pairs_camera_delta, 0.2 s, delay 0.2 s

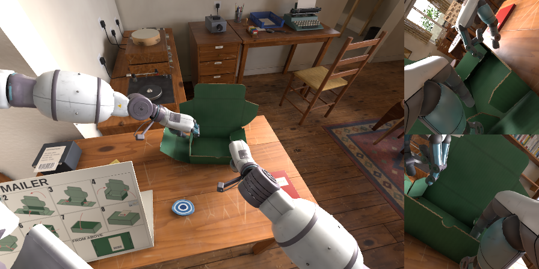R 124 96 725, -1 30 95, -2 -95 30, 21, tips 21 30 153, 22 88 155, 8 54 92. L -54 1 771, 22 36 90, -97 4 22, 17, tips 21 -31 153, 23 -83 155, 9 -55 90. Base. Head 29 49. Camera 1438, 0 -66 -75

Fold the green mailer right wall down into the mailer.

R: position x=+0 y=+1 z=+0 rotation rx=-0.1 ry=+0.0 rz=+0.0 grip=+1 thumb thumb_x=+0 thumb_y=+0 thumb_z=+0 index index_x=-1 index_y=+0 index_z=+0 middle middle_x=+0 middle_y=+0 middle_z=+0 | L: position x=-54 y=-20 z=-66 rotation rx=-14.2 ry=+2.2 rz=-1.3 grip=-2 thumb thumb_x=+0 thumb_y=-3 thumb_z=+0 index index_x=+0 index_y=+0 index_z=+0 middle middle_x=+0 middle_y=+0 middle_z=+3 | base forward=+0 left=+0 turn_left=+0.0 | head pan=-0.2 tilt=-0.1
